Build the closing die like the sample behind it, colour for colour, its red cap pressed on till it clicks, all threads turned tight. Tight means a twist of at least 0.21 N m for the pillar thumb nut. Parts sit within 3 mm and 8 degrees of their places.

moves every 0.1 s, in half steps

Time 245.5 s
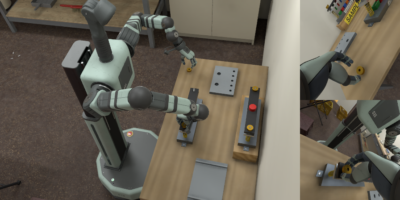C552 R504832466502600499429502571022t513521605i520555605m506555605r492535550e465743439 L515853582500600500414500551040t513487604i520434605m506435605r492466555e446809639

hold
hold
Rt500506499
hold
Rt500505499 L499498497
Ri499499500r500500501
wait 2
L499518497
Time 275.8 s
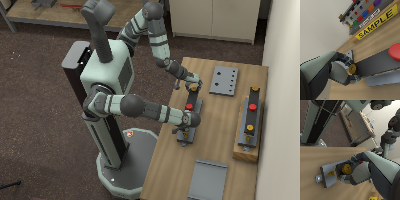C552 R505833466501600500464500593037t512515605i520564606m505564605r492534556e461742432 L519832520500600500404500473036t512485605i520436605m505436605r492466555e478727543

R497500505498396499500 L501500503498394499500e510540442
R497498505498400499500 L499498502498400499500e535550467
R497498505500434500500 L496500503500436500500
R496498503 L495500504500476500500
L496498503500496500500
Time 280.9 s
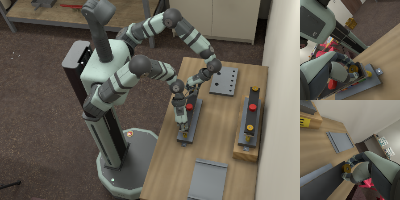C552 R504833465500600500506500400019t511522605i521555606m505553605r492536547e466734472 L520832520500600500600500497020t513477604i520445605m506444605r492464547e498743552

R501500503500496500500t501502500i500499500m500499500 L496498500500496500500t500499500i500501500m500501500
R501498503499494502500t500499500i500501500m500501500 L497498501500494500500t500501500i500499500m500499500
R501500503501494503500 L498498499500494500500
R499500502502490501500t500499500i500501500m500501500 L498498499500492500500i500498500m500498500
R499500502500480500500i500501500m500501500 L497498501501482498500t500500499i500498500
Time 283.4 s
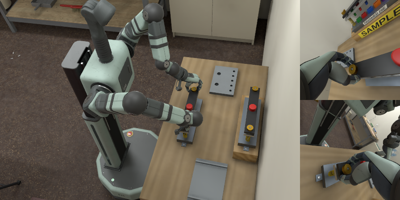C552 R505833466501600500455500589036t513515604i520564605m505564605r492534555e461741433 L519832520500600500407500464036t512485604i520436605m506436605r492466555e479727544

R497498505500396500500 L500500504500394500500e506538440
R497498505500400500500 L498498504498398499500
R496498503500434500500 L496498503500434500500
R496498503 L496500503500476500500
hold
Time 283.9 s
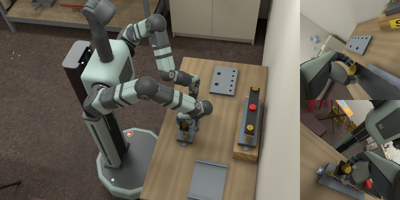C552 R505833466500600500413500549036t513515604i520564605m505564605r492534555e470743451 L520832520500600500444500417036t512485604i520436605m506436605r492466555e481734533

hold
hold
hold
hold
hold
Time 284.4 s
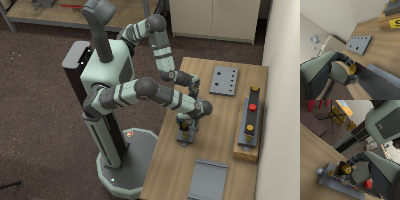C552 R505833466500600500413500549036t513515604i520564605m505564605r492534555e470743451 L520832520500600500444500417036t512485604i520436605m506436605r492466555e481734533

Rt500503500i500498500m500498500 L497498501500502500500t500497500i499503500m500503500
R497498501500504500500t500505500i500496500m500496500 L497498501500504500500t500495500i499505500m500505500
L498498504500504500500
R499500502498504499500t500504500i500496500m500496500 L498500504500504500500t500495500i500505500m500505500
R499500502498504499500t500504500i500496500m500496500 L499500502500506500500t500496500i500505500m500505500
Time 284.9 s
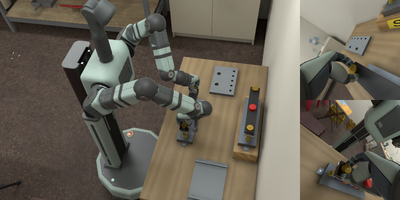C552 R505833466501600500415501552027t513520605i520559605m505559605r492534555e470743450 L519832520500600500441500420025t513480604i520442605m506442605r492466555e481734534

R497498501500506500500t500504500m500496500 Lt500496500m500505500
Rt500504500i500496500m500496500 L497498501500504500500t500496500i500499500m499500500
R497500501500504500500t500499500m500496501 L497500501500506500500t500497499i500502499m499502499
R497500501500506500500i500501500m500496500 L497500501500508500500t501491498i500505499m500504498r500500498
R497498501500516500500t500499500m500495500 L497498501500514500500t501487496i499508498m500508497
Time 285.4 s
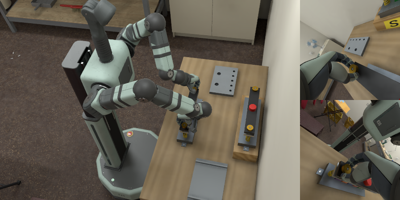C552 R505833466500600500418500557023t512520605i520557605m505554605r492534555e470743449 L519832520500600500436500424022t513478604i520443605m505444605r492466555e480733534

R499500502499550502500t501505499i500499500m500499499 L497500501500548500500r500500497
R500500500500586500500t501510498i500495499m500497498r500500499 L497500501500586500500t500487496i499508498
R496498498500602500500t502513497i499494499m500496498r500500497 L496498500498602499500r500500498
R496498500500606500500t503513497i499494499m500494498e441492418 L496498500498604499500t499491498i499505499m500505499r500500498
R497498501500600500500t504513496i499494498m500493497 L496498503500598500500t499491498i499506499r500500498
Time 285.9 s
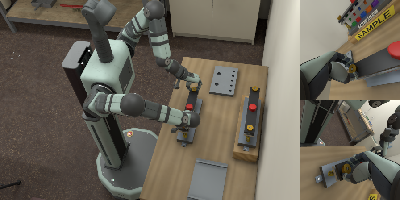C552 R505833466500600500478500598020t510522604i520556605m505554605r492534553e459741431 L520833520500600500401500487020t514477604i520444605m505444605r492466552e480726547

R496498500500592500500t504514496i499493498r500500498 L496498503500592500500t499489498m500507498r500500498e544500615
R495498502500588500500r500500498 L496498503500588500500t499488497i499508498m500508497r500500498
R496498503500584500500t504513497r500500498 L498498504500584500500m500509497r500500498
R495498502500586500500r500500498 L498498504500586500500r500499498e526532619
R495498502500592500500 L498498504500592500500t499490497i499506498m500508497e510524582
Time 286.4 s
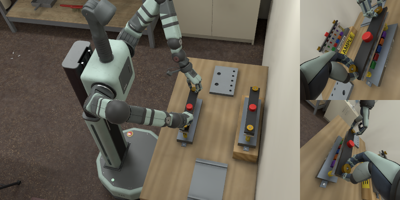C552 R505833466500600500565500576020t511522604i520556605m506553605r492534550e446737421 L519833520499600500430499571020t513476604i520444605m505444605r492465548e489730579

R495498504500596500500r500500498 L498496504501598498500t500488496i499507498m500508497
R495498504500594500500t505514496i499494499m499494498r500501498e511470544 L499496502499598497500r499499499
R495498504500592500500e525476551 L499498502498592499500
R497496505500588500500 L499498502500588500500t499492498i499504499m500506498
R497496505500584500500t507514496r500501499 L499498502501586498500
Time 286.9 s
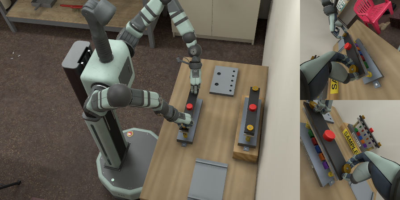C552 R505833465499600501600501507019t510523604i520556605m505553605r492535548e448730433 L519833520500600500502500600020t513477604i520445605m505444605r491464547e493737588

R499498506498584499500 L499498502501586498500m500505498
R498498508498588499500e544488633 L499498502500588500500t499491498
R499498506500592500500 L499498502500592500500t499489497i500505499m500506498
R501498507501598498500 L497498501501598498500t499487496i499506498m500507497
R499498506500604500500 L497498501503602499500
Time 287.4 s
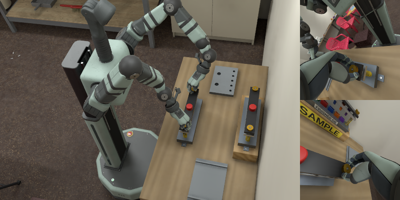C552 R504833465500600501563501423019t511523604i520556605m505553605r492536547e458727465 L520832520501600500583500555020t513477604i520445605m505444605r491464547e499741572

R500498504500606500500 L498498499502604501500t498491498i499504499m500506498
R500500504500604500500 L498498499502602501500m500505498
R500500504500572500500 L496498500500570500500
R501498503500528500500 L496498500500528500500t499489497i500505499m500506498
L497498501t499487496m500507498
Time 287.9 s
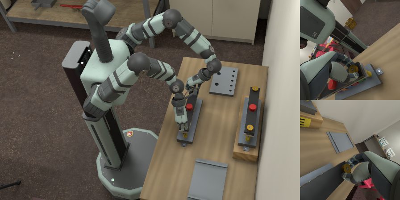C552 R504833465500600500507500400019t511523604i520556605m505553605r492536547e464733475 L520832520500600500600500497020t513478604i520445605m505444605r491464547e498743551

Lt499486496i499506499
R501498503500500500500 Lt499490497i499504499m500505498
Lt499491498i499503499
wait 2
R501498503500498500500t503508498i499496499m500496499 L498498499500498500500t499494499i500502500m500503499
R502498501500496500500t501501500i500499500m500499500 L498498499500496500500t500499500i500501500m500501500
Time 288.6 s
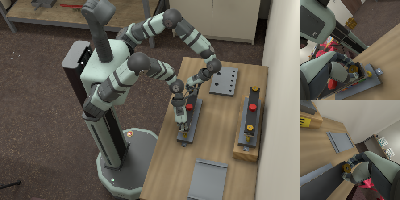C552 R504833465500600500507500400019t512523604i520556605m505553605r492536547e465733475 L520832520500600500600500498021t513478605i520445605m505444605r491464547e498743551

R502498501500494500500t500499500i500501500m500501500 L497498501500494500500t500501500i500499500m500499500
R502500501500494500500 L497498501500494500500
R501500503502492501500t500499500i500501500m500501500 L498498499501492498500t500501500i500499500m500499500
R499500502502482501500i500502500m500501500 L498500499501482498500i500498500m500499500
R500500500500446500500t501496500i500505500m500504500 L497500501500446500500t500504500i500495500m500495500
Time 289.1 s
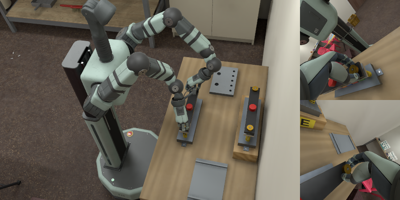C552 R505833465500600500516500401023t511521604i520558605m504556605r492536547e464732475 L520832520500600500600500507024t512480605i520443605m506442606r491464547e499743554

R499498502500412500500t501494500i500508500m500509500r500499503 L499498502498412499500t500506500i500492500m500494500r500501503
R498498504500396500500t501494500i500509500m501511500r500499504e472472445 L498496504498398499500t500505500i500494500r501502505
R497498501501394498500t501497500m501506500r500499504 L496498503499394502500r501502506
R499498497501402498500i500500499m501501500r500499505 L496498498499400502500r500501505
R500498496499410497500i500497500r500499504 L499498497500408500500r500500504e481490571
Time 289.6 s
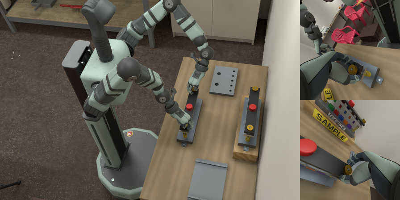C552 R505833466499600501588501452038t512515604i520567605m505565605r492534552e456726458 L519833520499600500555500583036t512485605i520436605m506437606r492466553e498739578

R500500496498412499500 L499498497501414498500
R497500496500414500500r500500502 L498498499500416500500
R496500498500414500500e460534385 L498498499498414499500
R498500499498406499500e468534414 L498498499498408499500
R499500502498400499500 L497498501500402500500
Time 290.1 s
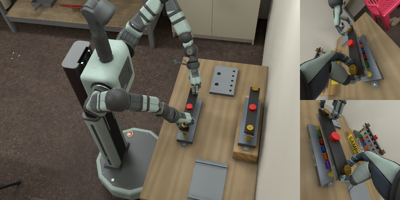C552 R505833466499600500594501533036t513515604i520564605m505564605r492534555e446732428 L519833520500600500475500597036t512485605i520436605m506436606r492466555e491735589

R499500502500404500500 L497498501500404500500
R498500499500408500500 L499498497500410500500e488474435
R497500501500412500500 L499500497500412500500
R498500504500414500500 L500500500498414499500
R496500503500412500500 L498498499498414499500e471484377
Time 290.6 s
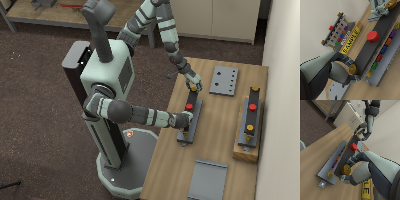C552 R505833466500600500535500594036t513515604i520564605m505563605r492534555e449739423 L519833520500600501410499544037t512485605i520436605m506436606r492466555e485726567

R496500503500408500500 L496500498499408502500e481504389
R498500504500402500500 L499500502499400502500
R498500504500398500500 L501500503500396500500
R495500504500396500500 L501498503499394497500
R495500504500394500500 L499498502499394497500
